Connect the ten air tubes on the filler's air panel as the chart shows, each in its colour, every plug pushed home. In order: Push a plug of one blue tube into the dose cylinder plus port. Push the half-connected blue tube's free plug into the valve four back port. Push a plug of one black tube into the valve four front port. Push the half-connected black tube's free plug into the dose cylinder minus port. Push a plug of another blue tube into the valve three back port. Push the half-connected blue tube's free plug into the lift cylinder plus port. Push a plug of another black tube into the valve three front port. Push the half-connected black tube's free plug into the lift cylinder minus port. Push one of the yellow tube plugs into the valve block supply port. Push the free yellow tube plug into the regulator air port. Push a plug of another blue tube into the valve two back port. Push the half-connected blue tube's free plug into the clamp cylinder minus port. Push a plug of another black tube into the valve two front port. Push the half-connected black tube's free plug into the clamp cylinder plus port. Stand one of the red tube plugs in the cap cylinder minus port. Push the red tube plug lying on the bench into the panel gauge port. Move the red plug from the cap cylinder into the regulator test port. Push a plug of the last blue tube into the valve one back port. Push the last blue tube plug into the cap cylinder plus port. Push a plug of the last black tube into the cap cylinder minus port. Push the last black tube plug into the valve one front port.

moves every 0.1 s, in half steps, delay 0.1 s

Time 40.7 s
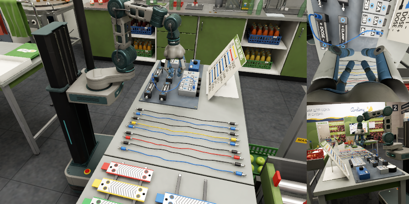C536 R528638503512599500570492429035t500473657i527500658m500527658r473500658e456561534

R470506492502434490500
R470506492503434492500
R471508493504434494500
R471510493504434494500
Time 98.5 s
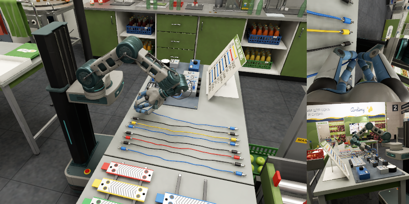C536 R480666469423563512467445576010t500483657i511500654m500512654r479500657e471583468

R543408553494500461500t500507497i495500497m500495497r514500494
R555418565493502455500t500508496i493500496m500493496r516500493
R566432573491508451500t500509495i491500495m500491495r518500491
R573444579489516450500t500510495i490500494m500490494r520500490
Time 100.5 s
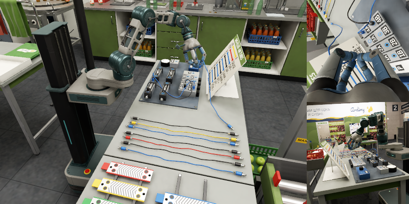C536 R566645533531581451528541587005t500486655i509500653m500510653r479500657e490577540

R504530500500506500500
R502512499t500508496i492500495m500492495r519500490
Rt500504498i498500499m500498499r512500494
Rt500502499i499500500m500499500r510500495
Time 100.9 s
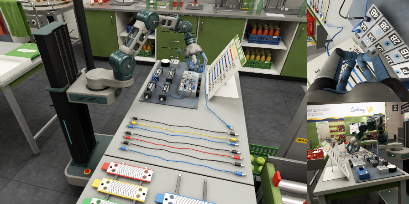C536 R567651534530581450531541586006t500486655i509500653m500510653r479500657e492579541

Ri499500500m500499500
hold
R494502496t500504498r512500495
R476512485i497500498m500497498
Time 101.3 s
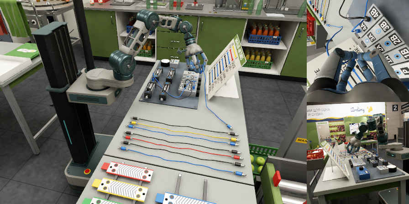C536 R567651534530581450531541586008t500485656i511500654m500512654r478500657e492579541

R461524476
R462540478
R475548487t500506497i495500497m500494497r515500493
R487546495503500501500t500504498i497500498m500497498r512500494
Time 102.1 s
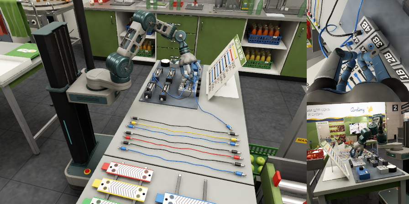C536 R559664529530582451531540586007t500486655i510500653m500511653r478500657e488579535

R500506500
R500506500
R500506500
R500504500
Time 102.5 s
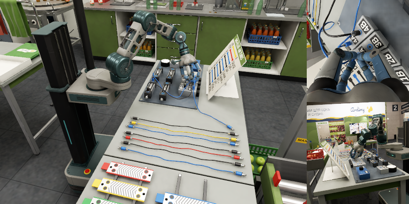C536 R559665529530582451531540586008t500485656i510500654m500512654r478500658e488579535

R502504499
R502504499t500504498m500497499
Rt500506497i495500497m500495497r515500493
R500502500t500507496i493500496m500492496r517500492
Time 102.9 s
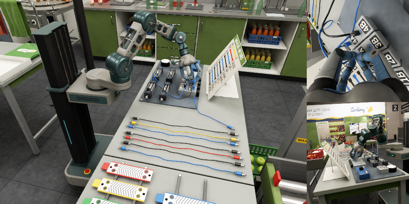C536 R559666529530582451531540586008t500485656i510500654m500512654r478500658e489579535

Rt500509496i490500495m500490495r519500491
Rt500513493i485500491m500485491r525500486
R500506500t500517490i479500485m500479485r532500480
R500508500t500516491i480500486m500480486r531500481
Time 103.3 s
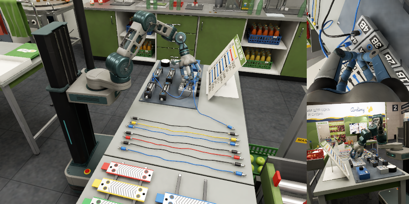C536 R559666529530582451531540586005t500486655i509500653m500510653r479500657e488579535

R500510500i481500487m500481487
R502510499503500503500i481500487m500480487
R501504497515500509500
R503500497524500515500t500510495i487500492m500487492r521500489
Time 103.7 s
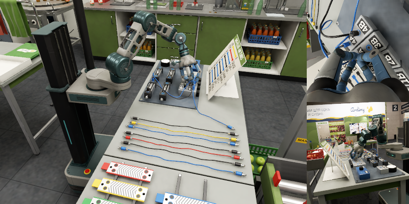C536 R559667529529583452531539587004t500487655i508500653m500510653r479500657e489579533

R505496496527500516500t500502499i497500498m500497498r505500498
R505494498527500516500t500498500i502500500m500502500r499500500
R505492498529500516500t500497500i502500500m500502500r498500500
R506490495526500515500
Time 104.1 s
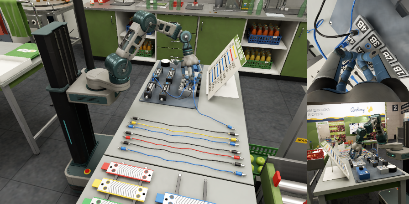C536 R560666529518593469527526593008t500485655i510500653m500512654r477500658e489577524

hold
R503496497505500502500
hold
Rt500499503i505500504m500503504
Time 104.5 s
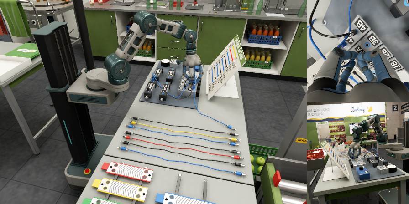C536 R560665529513596477526519595010t500484655i511500653m500513654r476500658e490577521

R504498498502500499500
Rt500500502
R503500497t500502498i495500497m500495497r511500495
Rt500510493i482500488m500482488r523500488
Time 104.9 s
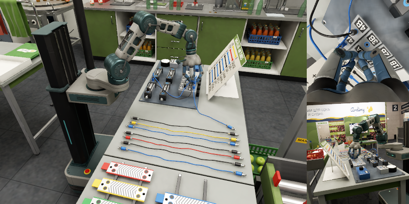C536 R560665529514597478526518595013t500484657i516500657m500516657r476500658e489577520

Rt500514491i476500484m500476484r529500484
R502500499t500514491i479500486m500480486r529500483
R502504499t500516490i477500484m500478484r532500480
R502508499m500478484
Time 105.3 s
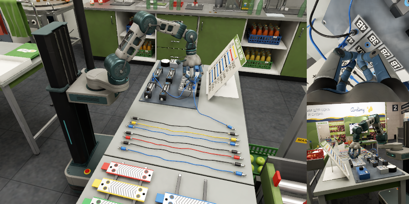C536 R560665529514597478526518595004t500486654i509500652m500509653r479500656e490577520

R502512499
R501516497
R501520497
R501522497
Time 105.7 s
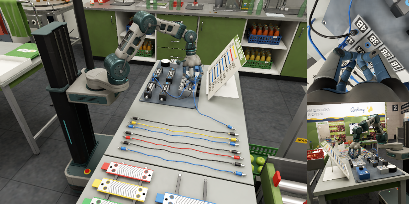C536 R560665529515596478526518595004t500486654i509500652m500509653r480500656e490577520

R501526497
R503526497e506516495
hold
R503524497
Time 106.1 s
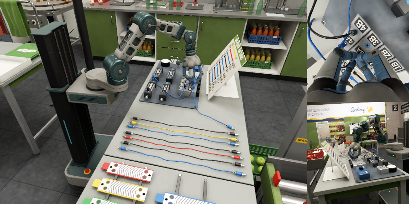C536 R560666529515596477526518595004t500486654i509500652m500509653r480500656e489578520

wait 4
R503518497
R503520497
hold
hold
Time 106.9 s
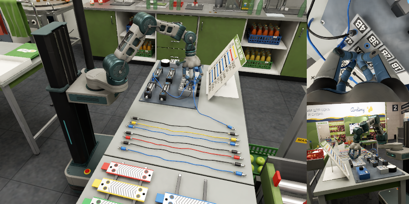C536 R560667529515596477526518595005t500485654i509500652m500509653r480500656e490578520

R503512497t500514492i481500487m500481487r527500484
R503504497t500510495i487500492m500487492r520500490
R503502497t500503498i495500497m500495497r507500497
Rt500499500i501500500m500501500r499500500
Rt500498500i502500500m500502500r498500500
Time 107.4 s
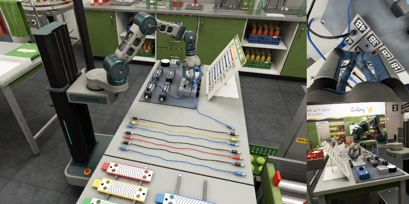C536 R560667529514596478526518595006t500485654i510500653m500510653r479500656e490578520

Rt500498500
hold
R504498494t500494501i507500500m500507500r496500500
R503476497501500502500t500490502i511500502m500511502r493500500
R502448499503500503500t500486503i513500503m500513503r490500501
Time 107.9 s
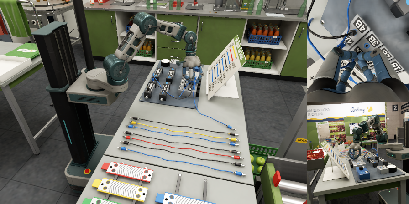C536 R560666529514597478526518595015t500481654i514500653m500515654r475500656e489577520

R497418508509500505500t500479502i521500503m500521503r483500501
R495400513515504509500t500486502i518500503r489500501
R492404512520520511500m500513502
R492418510522542510500r499500500
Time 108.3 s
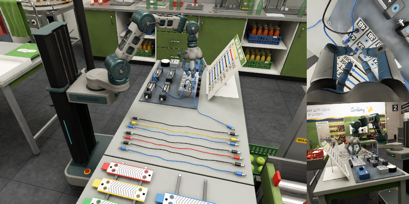C536 R559648531509599486528511595055t500461657i535500657m500535657r461500657e487573518

R491438504519558509500i503500500m500503500
R491452500518564505500m500502500e509524472
R493460494517568503500e509542465
R491466491518570501500e503546472
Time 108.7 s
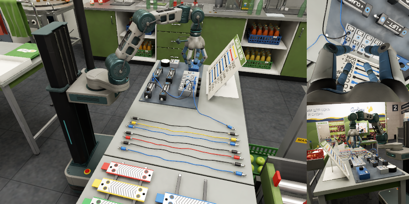C536 R557635532501600498564501576060t500460658i539500657m500539657r460500657e489577513

R491470489517570499500
R491476489516568497500
R492478486515568495500
R493482484514568492500
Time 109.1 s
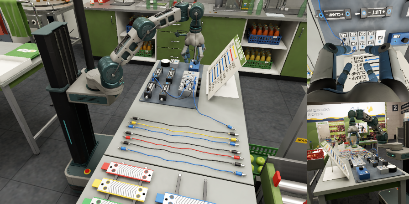C536 R555629530505600509594492534060t500460658i539500657m500539658r460500657e487583510

R492484482511568491500
R490484478511568491500
R493486475508568490500
R493490475506566489500
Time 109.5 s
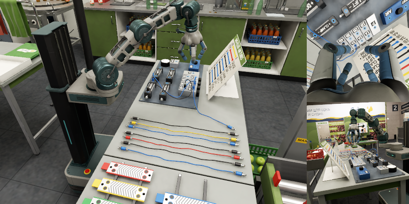C536 R554625526518598512597484482060t500460658i539500657m500539658r460500657e483585508

R492492473505566487500e467504500
R493494470503568488500e460504494
R494494468501568487500e462500498
R496496467500566485500e466494502
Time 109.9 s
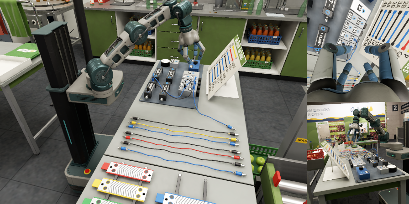C536 R553624519531595503574478437060t500460658i539500657m500539658r460500657e475585508

R497496464498568486500e470486502
R495498460496568486500t500501500i499500500m500499500r501500500e474476501
R499502459493568485500t500504499i494500499m500494499r506500499e487472506
R502504455492568486500t500503500i498500500m500497500r503500500e501476508
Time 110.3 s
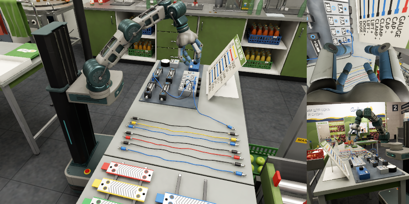C536 R553623510538591484532470410059t500461658i539500657m500539658r461500657e470581508

R503506448490568487500t500506499i492500498m500491498r508500498e518474512
R506510440488566488500t500503500i498500500m500498500r502500500
R510514430484562488500t500506498i491500497m500491497r509500497
R513518417480554489500t500503500i498500501m500498501r502500501e536484506
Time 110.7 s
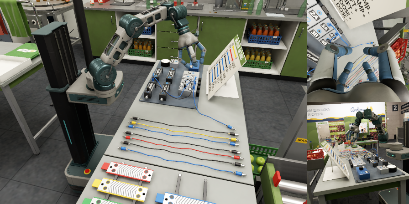C536 R554624498533585459482463409048t500466657i533500656m500533657r467500656e477578511

R517522402477532488500t500499501i501500501m500501501r499500501e510478482
R523530389477512488500t500504499i494500498m500493498r506500498e492486462
R527536385478502490500t500503501i498500501m500497501r502500501
R535540388480498489500
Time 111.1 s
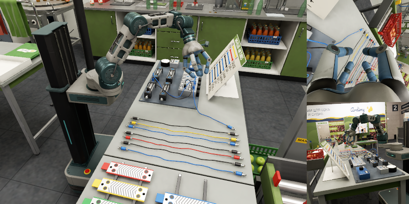C536 R558629475530574440460452421040t500469656i529500656m500528656r471500656e478576505

R545546394480498489500t500502501i500500502r501500502
R551550398482498490500t500505498i494500498m500493498r506500498
R557558407482498490500t500511496i484500494m500484494r516500494
R561564420483498492500t500502499i497500499m500496499r503500499
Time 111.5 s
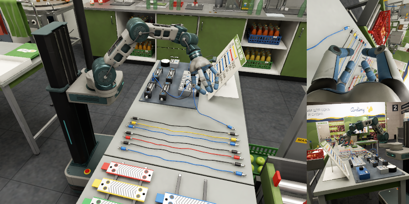C536 R568639453535563431457445429032t500474656i526500656m500525657r474500656e485583498

R555566442489498494500t500497502i504500502m500505502r496500502
R546564462
R530558478m500507502
R516550491
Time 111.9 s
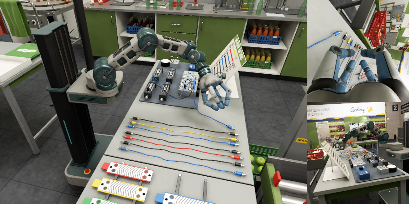C536 R579652442537557427455442432032t500474657i526500657m500525657r475500657e495593496

R506530499
R502510499
hold
hold
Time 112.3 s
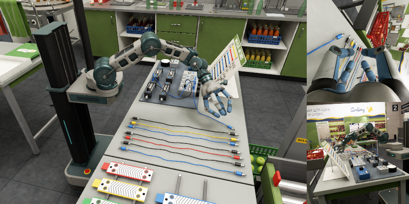C536 R581657441537557427455442432035t500473658i527500657m500527657r473500657e496595496

R517512503500492500500
R534522507500482500500
R544532505501474502500e496520482
R545538502501470502500
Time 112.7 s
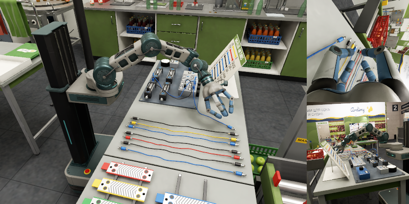C536 R586661442543557430461442428035t500473658i527500657m500527657r473500657e496598494

R538542501500468500500
R529544500502470499500
R517546499502480499500
R510544498
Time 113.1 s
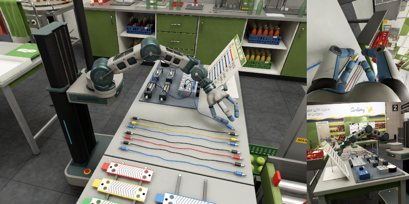C536 R593669442556558441477442422035t500473658i527500657m500527657r473500657e496601489

R506538499
R502528499t500505500i496500500m500495500r504500500
R499520498
R500516500t500505500i496500500r504500500
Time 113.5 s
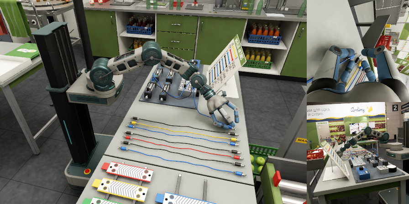C536 R594677442557558442479442421031t500475658i526500657m500525657r475500657e498605489

R501516502t500505500i496500500m500495500r504500500
R500518500t500499500i496500500m500495500r498500501
R500518500t500498500i496500500m500495500
Ri495500500m500496500
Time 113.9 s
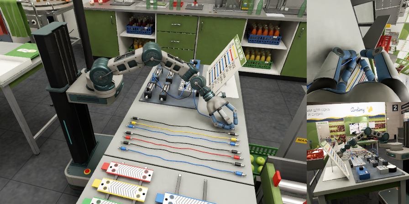C536 R594678442558557442478442421020t500480657i521500657m500520657r480500656e498606489

Rt500501500i498500499m500498499r500500501
Rt500506498i492500495m500491495r507500497
Rt500510496i486500492m500485492r514500494
Rt500512495i484500492m500484491r517500492
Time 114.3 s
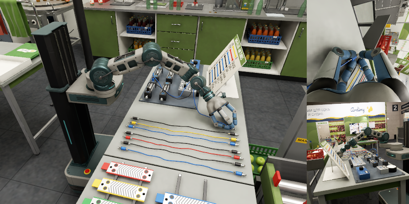C536 R595678442558557442478442421014t500481656i515500655m500514655r481500656e498606489

R499512498t500511495i489500494r516500492
R499492498m500491495
R499472498
R500470500t500509496i494500497m500494497r513500494
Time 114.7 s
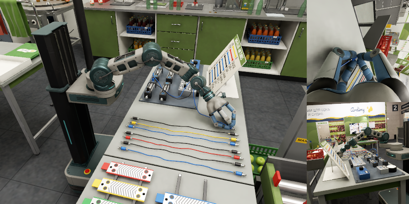C536 R595677442557558442479442421008t500482656i511500653m500509653r481500655e497604489

Rt500505498i500500499m500500499r507500497
R500498500t500503499i502500501m500502501r505500498
Rt500504498m500501500
hold
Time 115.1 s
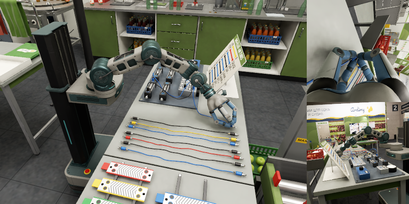C536 R594674442557558442479442421011t500481657i513500654m500511654r481500656e497603489

hold
R501476502
R499448507
R494420520501500502500t500506498i497500499m500498499r508500497
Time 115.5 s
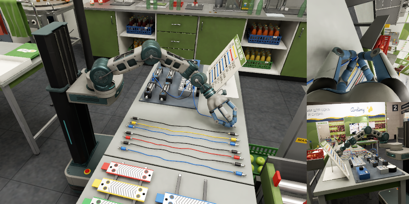C536 R595671443558558442479442421012t500481657i513500654m500511654r480500656e496600489

R490406535504500505500t500505498i498500499m500499499r507500497
R483408560508494507500i497500499m500498499r508500497
R475420581510484513500t500507497i496500498m500496498r510500496e450444516
R468436595513470514500t500508496i494500497m500494497r512500494
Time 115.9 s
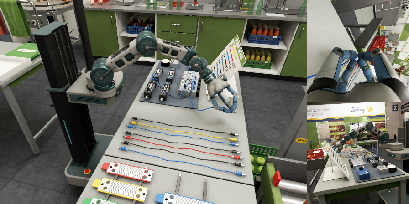C536 R591652453557562446484444419011t500481657i512500654m500511653r481500656e487588492

R464452601514460516500t500510495i492500496m500492496r514500493
R462466607511454519500t500511495i491500495m500491495r515500492
R462476611511452519500t500512494i489500494m500489494r517500491
R459484613509450520500m500490494
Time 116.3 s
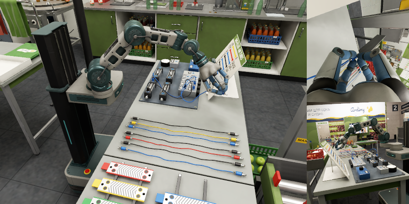C536 R583642478562574472519452415008t500482656i511500653m500509653r482500656e474577492

R459490613507450521500
R459494615505450522500i490500494
R459498615505448522500
R459500615504448523500
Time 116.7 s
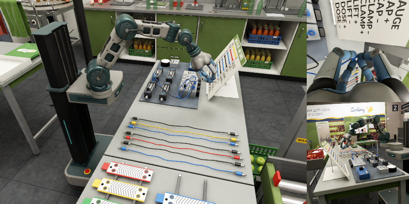C536 R574641499557582494551459425008t500482656i511500653m500509653r482500656e467573492

R459502615500446524500e508506512
R460506617496444526500e520508520
R457506614494444525500e528506527
R459508615492442526500
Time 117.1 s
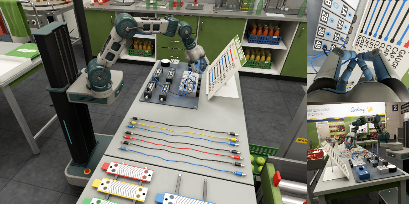C536 R565642524541590512582469452008t500482656i511500653m500509653r482500656e470573497

R459508615490440526500
R459508615485440526500
R460512612481438526500
R461512608478438523500
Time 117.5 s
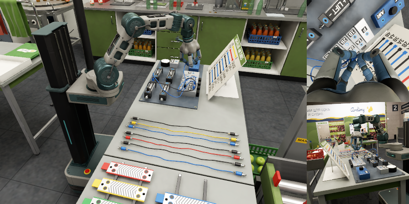C536 R555643548517597515598483494008t500482656i511500653m500509653r482500656e481576508

R464512600476440520500
R469510586474444516500
R474510575475450513500
R475508566475454509500
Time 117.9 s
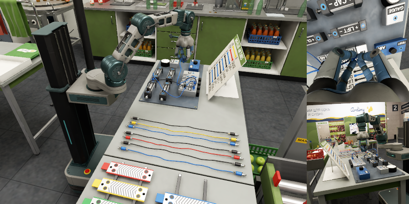C536 R547646567500600501593499538008t500482656i511500653m500509653r482500656e489581527

R478508558475456507500
R477510552473456503500
R476512548470456501500
R475510542468454497500
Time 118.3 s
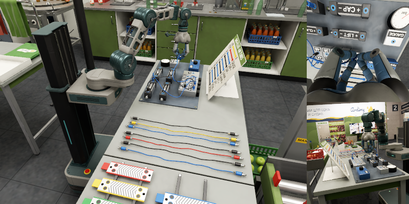C536 R543647579498599484575512565008t500482656i511500653m500509653r482500656e487575554

R474512540465450496500
R476514530462448493500
R481512522463450490500
R489510514469454490500
